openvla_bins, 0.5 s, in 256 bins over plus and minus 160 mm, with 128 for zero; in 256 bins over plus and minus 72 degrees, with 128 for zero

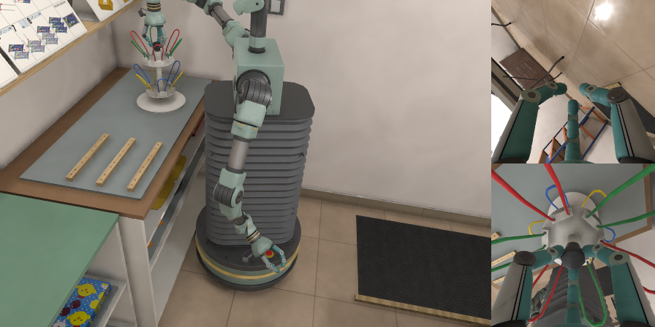R -404 -548 1872, -5 80 60, 92 -20 34, 33, tips 0 -24 147, 22 12 147, -21 13 146. L 138 440 1737, 63 78 -4, -45 40 80, 24, tips 0 20 146, 17 -10 147, -17 -10 146. Base. Camera 1781, 5 -80 -60

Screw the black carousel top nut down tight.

128 128 128 123 208 188 33 128 128 128 128 128 128 128 128 128 128 128 128 128 128 128 43 128 128 128 128 128 128 128 128 128 128 128 128
